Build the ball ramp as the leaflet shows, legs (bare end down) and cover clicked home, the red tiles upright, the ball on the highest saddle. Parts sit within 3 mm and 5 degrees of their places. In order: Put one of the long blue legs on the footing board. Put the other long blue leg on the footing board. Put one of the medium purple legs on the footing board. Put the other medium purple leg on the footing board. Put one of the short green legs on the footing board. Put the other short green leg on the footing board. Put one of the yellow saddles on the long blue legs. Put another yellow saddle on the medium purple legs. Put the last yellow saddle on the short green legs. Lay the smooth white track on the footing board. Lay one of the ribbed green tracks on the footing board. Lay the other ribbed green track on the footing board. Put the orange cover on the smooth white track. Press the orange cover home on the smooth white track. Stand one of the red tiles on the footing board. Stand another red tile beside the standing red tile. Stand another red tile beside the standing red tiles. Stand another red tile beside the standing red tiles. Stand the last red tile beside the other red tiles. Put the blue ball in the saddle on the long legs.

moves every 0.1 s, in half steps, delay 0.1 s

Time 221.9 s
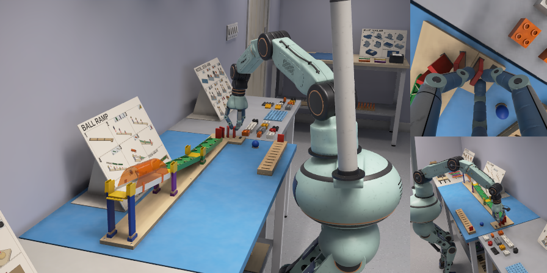C517 R537652783495600504595506469011t500484647i510508646m491508646e565553706

Rt500499500m496501501
Ri502500500m497500500
Rt500501499i502500500m497500500
Ri502500501m498500500
hold
hold
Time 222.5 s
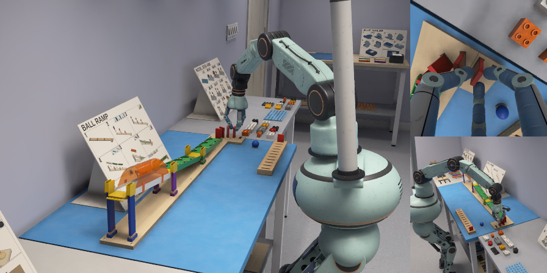C517 R537652783495600504595506469017t500483647i514509646m486509646e565553706

R502480501t500495500i504502500m495502500
R504462500500496500500
R516460491500484500500
R529470486501472498500
R536480484501466498500
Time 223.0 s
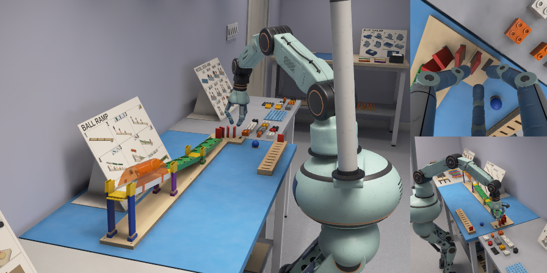C517 R540646782495600504597506477027t500478647i518511646m481510646e566548704

R539490481499464497500
R539498481499464497500
R539502483501464498500
R537502482501464498500
R538502480499464497500
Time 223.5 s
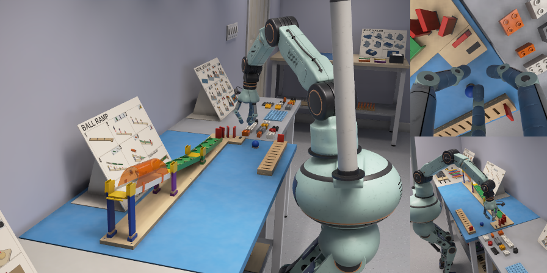C517 R551644777496600503599504511027t500478646i518511647m481511646e570540702

R539502481499464497500
R539502481501464498500
R537502482501464498500
R539502483499464497500
R539504481499464497500
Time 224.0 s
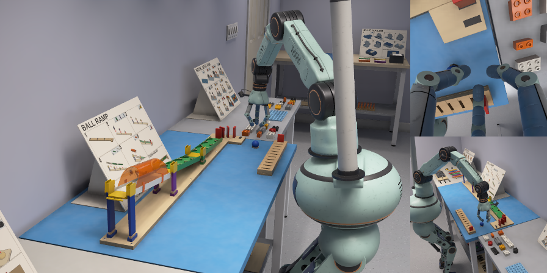C517 R561645772497600502590502544027t500478646i518511647m481511646e574534699

R539504481499462497500
R537502482501464498500
R538502480500464500500
R539502481498464499500
R539502483499464497500
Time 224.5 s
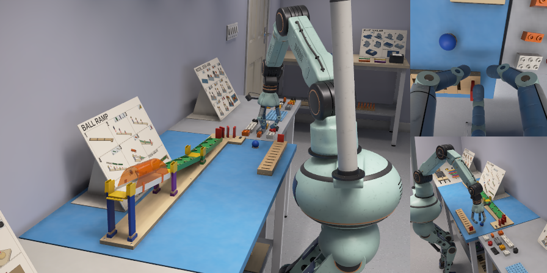C517 R572645767498600501569500572027t500478646i518511647m481511646e578530698

R537504482499464497500
R538504480499464497500
R537502482498464499500
R534502483498468499500
R527502487498476499500
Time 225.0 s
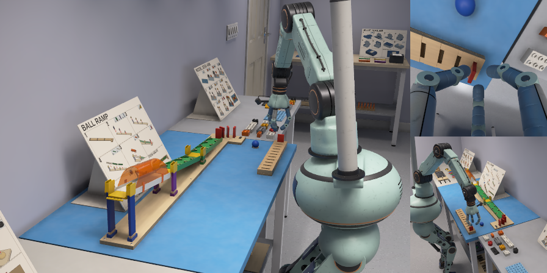C517 R582646762499600500541500591027t500478646i518511647m481511646e583527697

R518502492500484500500
R510500497501492498500
R503500499
hold
hold
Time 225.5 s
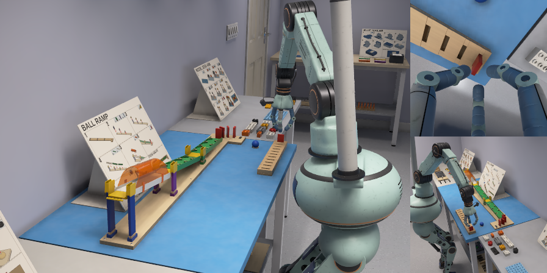C517 R586647760500600500532500595027t500478646i518511647m481511646e584526696

R500514500
R500530500
R500534500
R500528500
R501516498
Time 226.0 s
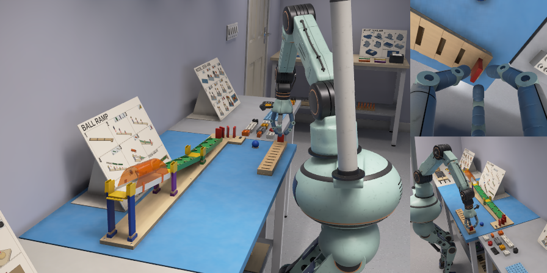C517 R586652761500600500532500595027t500478646i518511647m481511646e584529698

hold
R500500500
Rt500505500i496497500m504498500
hold
Rt500505500
Rt500505500i496498500m504498500
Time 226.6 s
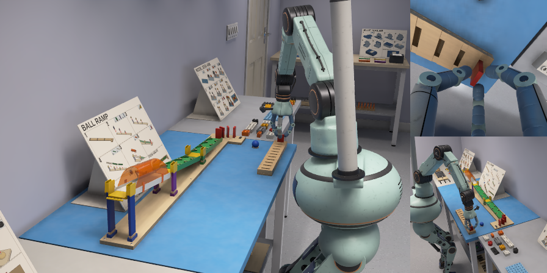C517 R586654760500600500532500595021t500482647i516509647m483510646e584530699

Rt500505500i496498500m504498500
Rt500505500i496498500m504498500
Rt500501500i495497500m504497500
Rt500499500i500499500m504497500
Rm505497499
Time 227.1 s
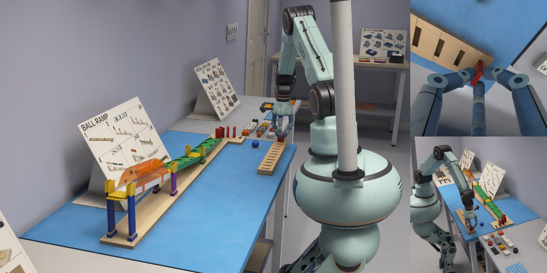C517 R586653760500600500532500595012t500486647i512507647m488508647e584530699

Rm505497499
Rm505497499
Rm504497500
Rm504496500
Rt500504498i496498498m503497498
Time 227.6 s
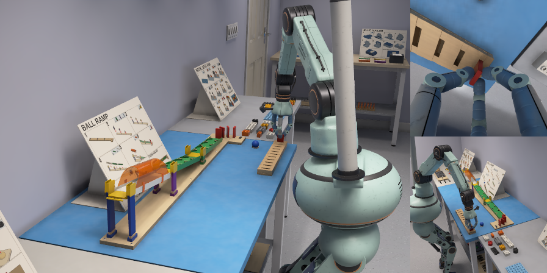C517 R586654760500600500532500595010t500484647i512507647m493506647e584530699

Rt500505498i495497498m504497497
Rt500506498i494497498m504496497
Rm503496497
Ri497498498
Ri498498499
R500496500
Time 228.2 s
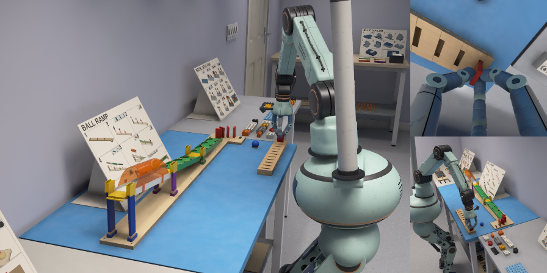C517 R586654760500600500532500595006t500486647i508506646m494505647e584530699

R499480502
R497464503499504502500
R487460506499514502500
R476466512500526500500
R468478516500534500500
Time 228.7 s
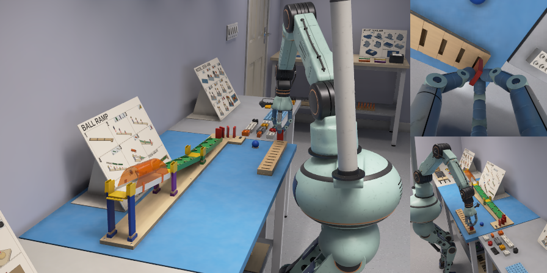C517 R584647761499600500536500593006t500486647i509506646m494505646e584527697

R468488518500536500500
R468496518500536500500
R468500516500536500500
R466502517500536500500
R468502518500536500500
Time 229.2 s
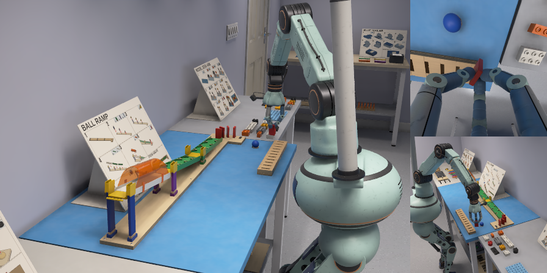C517 R576644765500600500565500576006t500486647i509506646m494505646e580528697

R468504516500536500500
R468506516502536501500
R468506518502536501500
R466506517500536500500
R466506515500536500500
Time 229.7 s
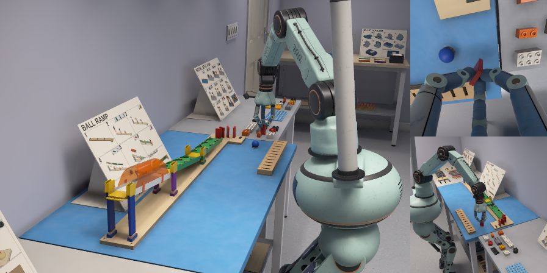C517 R567645770499600500587500550006t500486647i509506646m494505646e576533699

R468504516500536500500
R468506516499536502500
R468506518501536503500
R468506518502536501500
R468504518500536500500
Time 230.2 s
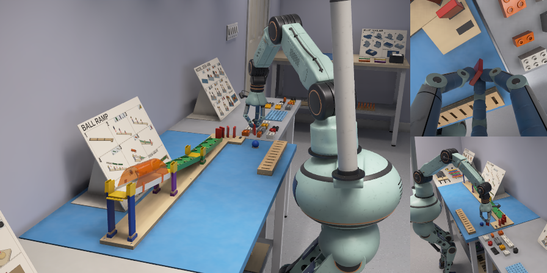C517 R557647774499600500598501517006t500486647i509506646m494505646e572538702

R466504517500536500500
R468506516500536500500
R468506516500534500500
R471506514500532500500
R476504512500526500500
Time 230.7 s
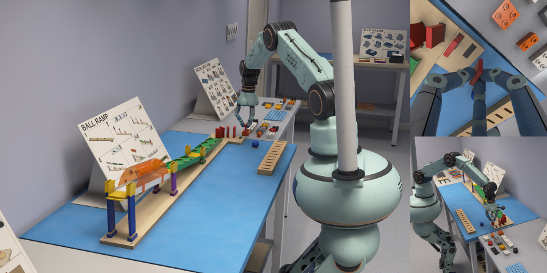C517 R549648778499600500599501484006t500486647i509506646m494505646e569545704

R486502509502518501500
R492500505502510501500
R495500502500506500500
hold
hold
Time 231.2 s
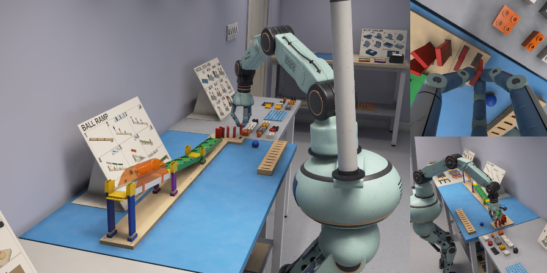C517 R545648780499600501595502468006t500486647i509506646m494505646e567549705

hold
R500506500504498506500
R500512500507498509500
R500514500
R500512500503498503500
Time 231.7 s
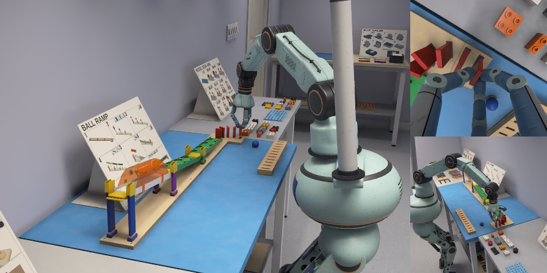C517 R544650781495600504595506469006t500486647i509506646m494505646e568547704

R500512500
R502510501
R502506501
R500502500
hold
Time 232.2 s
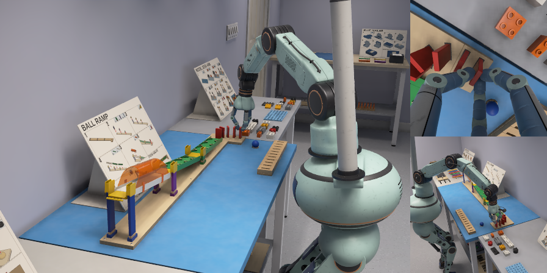C517 R544652781494600504595507470006t500486647i509506646m494505646e568548705

hold
Ri498498498
Rt500503498i500499499m500498499
Rt500500499i503501500m495501500
Rt500498500i506502501m492503501
Rt500498500i506503501m491503501
Rt500498500i506502501m492503501
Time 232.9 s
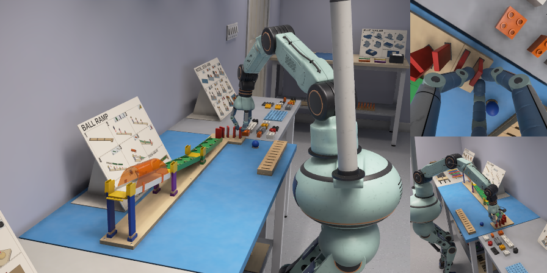C517 R544653781494600504595507470012t500484647i512507646m490507647e568548705

Ri502501500m497501500
hold
hold
hold
R500484500t500488500i510506500m490505500
R501466496t500486500i512507500m488507500
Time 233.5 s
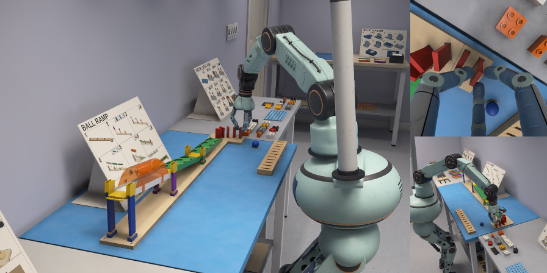C517 R544652781494600504595507470019t500483647i515509646m485509647e568548705

R512458479498500499500
R524462455497498497500
R533480436496496494500
R538498424496496494500
R537510426496496494500
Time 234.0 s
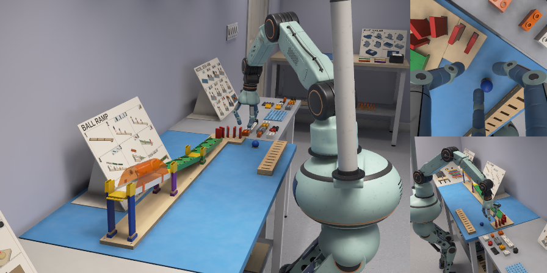C517 R550645770496600503596504472046t500469647i527515647m473516647e569536699

R534512434496496494500
R526510450495498496500
R517506466
R509504482
hold
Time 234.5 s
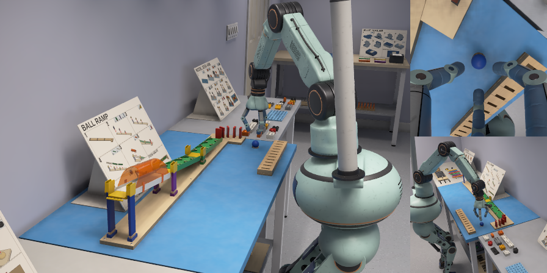C517 R558647756499600500596501474046t500469647i527515647m473516647e571527693

hold
hold
R498518499
R498536499
R500544500
R500544500501500498500
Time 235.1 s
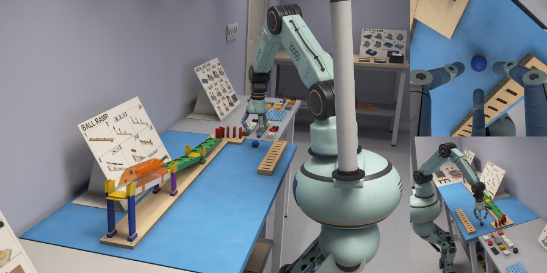C517 R558652755500600500596500474046t500469647i527515647m473516647e570529694

R500538500
R500532500
R500518500
hold
hold
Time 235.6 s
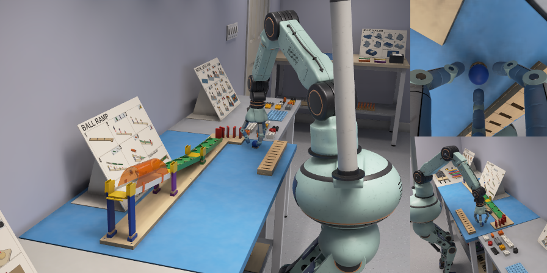C517 R558660756500600500596500474046t500469647i527515647m473516647e569534698

R500502500t500501500m501499500
R499508502t500504499i495497499m506497498
R499508502t500505500i496498500m504497500
R500506500t500503499i496498499m504498499
Rt500502500i499499500m501499500
Rt500503499i496498499m504498499
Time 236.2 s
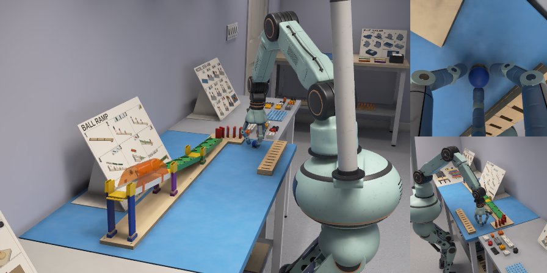C517 R557662756500600500596500474037t500473646i523513646m477513646e569535698

Rt500503501i497498501m503498501
Rt500504501m503498501
Rt500504501i497498501m503498501
Rt500503500i498499500m502499500
Rt500503498i495497498m505497498
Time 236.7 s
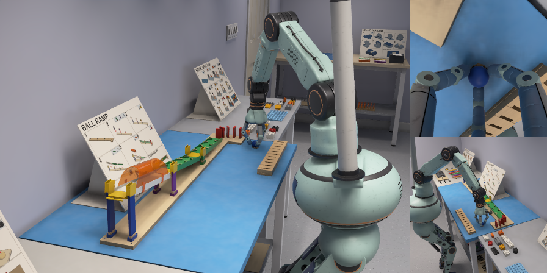C517 R557662756500600500596500474030t500477647i520512647m480511647e569535698

Rt500504498i494497497m506496497
Rt500506498i493496497m508496497
Rm507496497
hold
hold
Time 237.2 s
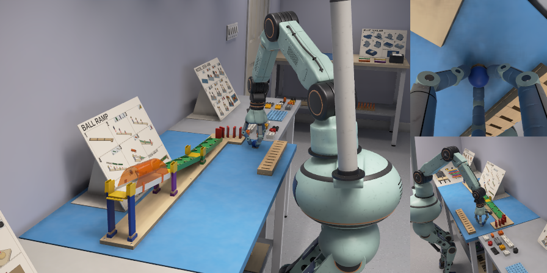C517 R557662756500600500596500474028t500478647i519511646m481511647e569535698

R496482494500496500500
R490464481500492500500
R476458456500484500500
R461464429500476500500
R452470413498470499500
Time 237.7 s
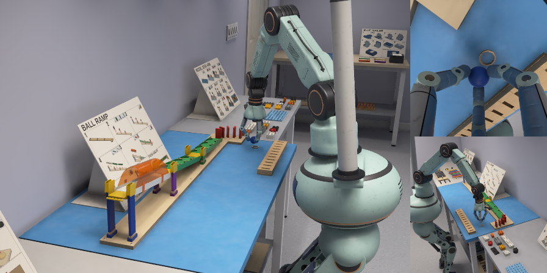C517 R554655749500600501598500483028t500478647i519511646m481511647e568529693

R450474408497468501500
R447476409497466501500
R448476407500466500500
R448478407498466499500
R448476407498466499500
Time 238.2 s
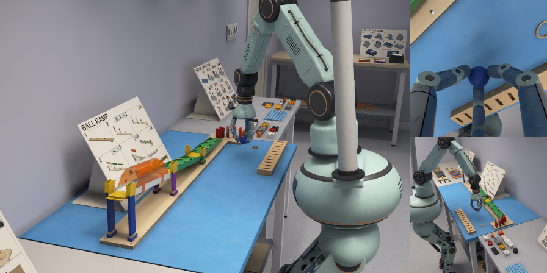C517 R540648724500600501599500513028t500478647i519511646m481511647e561517677

R448476407497466501500
R450476408497468501500
R449478410497468501500
R447476409498468499500
R448476407498466499500
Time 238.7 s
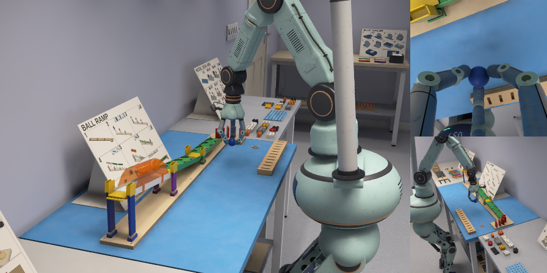C517 R526642698500600500590500543028t500478647i519511646m481511647e558509661

R448478407499466502500
R447478409499468502500
R449476410498468499500
R447476409498466499500
R447476409497466501500
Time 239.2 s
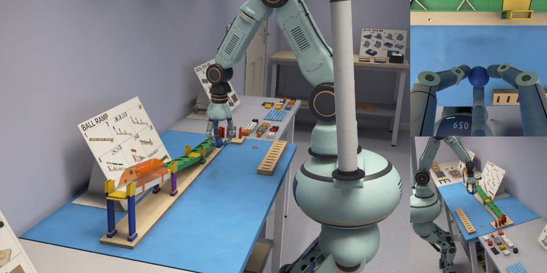C517 R512635673501600501572499569028t500478647i519511646m481511647e557504647

R447478409497468501500
R447478409497468501500
R445478408497468501500
R447476409498468499500
R448476407498466499500
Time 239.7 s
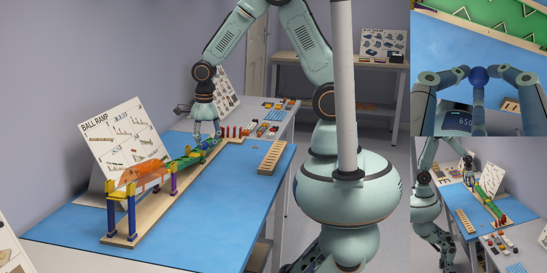C517 R500630650500600501550499586028t500478647i519511646m481511647e556502636

R446478406497466501500
R447478409497468501500
R447478409498468499500
R447478409498466499500
R447478409497466501500
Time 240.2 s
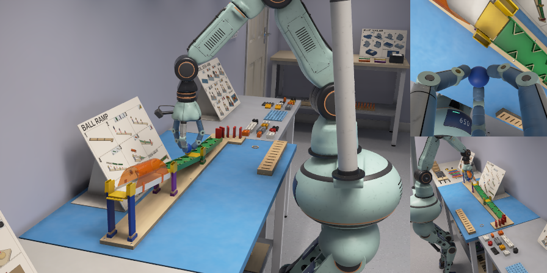C517 R484622622501600501518499598028t500478647i519511646m481511647e551504627

R447478409497468501500
R447478409500468500500
R448478407500466500500
R448478407497468501500
R447478409497468501500
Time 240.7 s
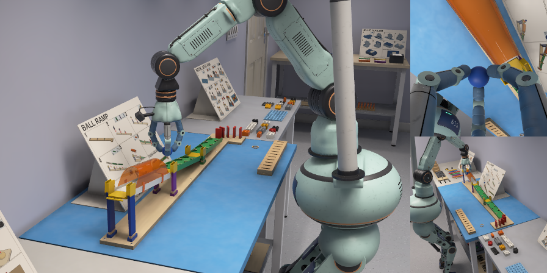C517 R470616596500600501486499599028t500478647i519511646m481511647e543510617

R447478409497466501500
R448482407498466499500
R447488404500466500500
R446500406499468502500
R447512409497468501500
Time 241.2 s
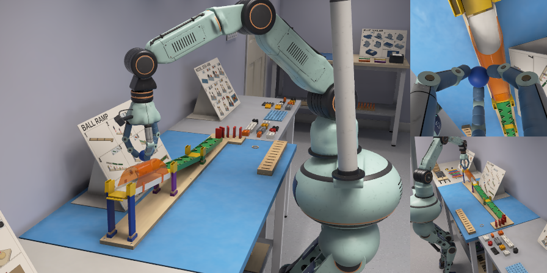C517 R456611571501600501456499590028t500478647i519511646m481511647e533521605

R451520415497470501500
R456522421499472502500
R467516440499478502500
R478512462499486502500
R486506480499492502500
